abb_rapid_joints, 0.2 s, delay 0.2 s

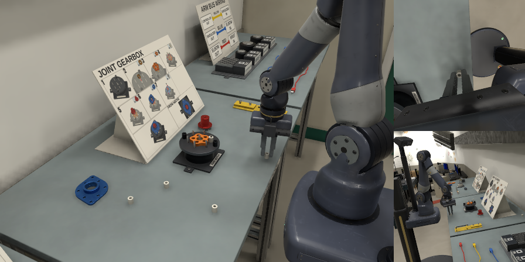R joints 30 19 127 0 33 51, 279 -127 27, 0 0 -100, -99 -17 0, 13. Torso joints 489. Base. Camera 129 710 584, 36 -78 -51, -91 -41 0
MoveAbsJ [29.8,19.4,127.1,-0.4,33.4,50.9], vmax, fine, tool0;
g_MoveTo 13.0;
Set_torso [489.1];
Set_base [0.0,0.0,0.0];

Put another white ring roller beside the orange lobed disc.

MoveAbsJ [21.8,14.6,119.2,-0.5,46.0,52.5], vmax, fine, tool0;
g_MoveTo 7.9;
Set_base [0.1,0.2,0.0];
